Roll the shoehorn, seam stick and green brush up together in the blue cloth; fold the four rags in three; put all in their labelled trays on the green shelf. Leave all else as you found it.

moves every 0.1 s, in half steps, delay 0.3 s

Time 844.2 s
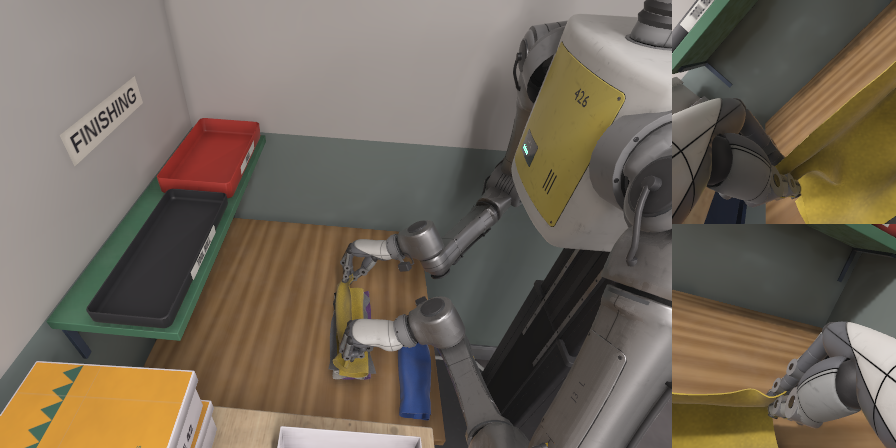C541 R519692420464592486415474546000t518546635i525557636m506550633r489551631e629644466 L518693364465593491593534487000t517457636i518443636m507452568r489454560e569631281

R514510498499502514500t502520492 L513510500502502514500t503478492
R513512500499502514500t502520492 L513510500502502514500t503478492
R513514500499502514500t502520492 L513512500502502514500t503478492
R510512500500502513500t502520492 L510510500503502512500t503478492
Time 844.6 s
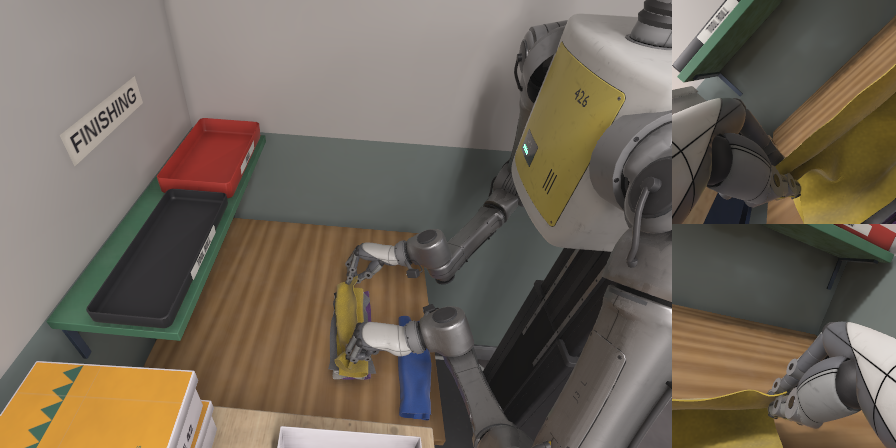C541 R521694419455588486419466549000t518546635i525556636m506550633r489551631e634643466 L520695364455589492589544486000t517457636i518443636m507452568r489454560e571632282

R507508501t502520492 L507506501501502508500t503478492
Rt502520492 Lt503478492
Rt502520492 Lt503478492
Rt502520492 Lt503478492
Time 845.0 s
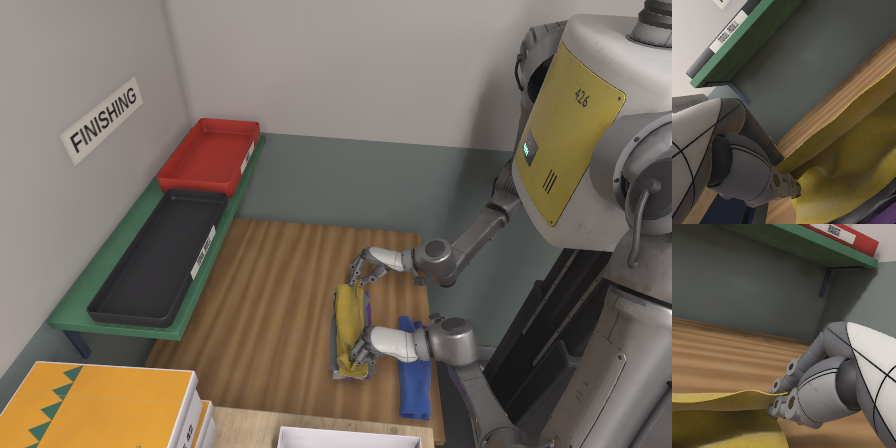C541 R523696419446583487424458550000t518546635i525556636m506550633r489551631e635642466 L522697364446584494584553485000t517457636i518443636m507452568r489454560e574633283

Rt502520492 Lt503478492
Rt502520492 Lt503478492
Rt502520492 Lt503478492
Rt502520492 L503498500t503478492
Rt502520492 L506496499t503478492
Rt502520492 L507494498t503478492
Rt502520492 L507494498t503478492
